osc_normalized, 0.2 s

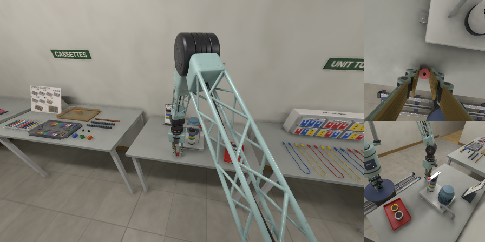R 718 366 33, 0 0 -100, 0 -100 0, 27. Camera 67 225 834, 80 13 -58, 16 -99 0

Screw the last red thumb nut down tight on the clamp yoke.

[0.002, 0.001, 0.173, 0.001, -0.002, 0.279, 0.82]
